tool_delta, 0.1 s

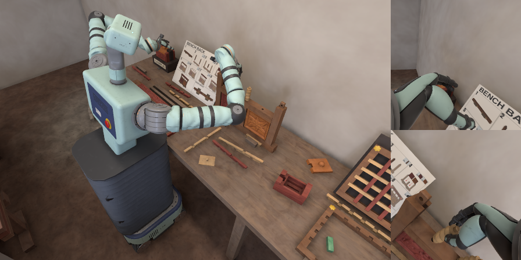R 202 697 1045, 4 100 2, 76 -4 65, 17, tips 12 23 104, 20 52 106, 5 54 105. L -163 700 1409, 78 50 38, 44 0 -90, 70, tips 13 2 104, 20 -80 105, 6 -80 105. Base. Camera 1001, 0 72 69, 100 0 0

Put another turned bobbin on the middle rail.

R499500502500500500485t501507498i500495498m500498499 L500500500500500500501t500500500i500500500m500499500 B500500500
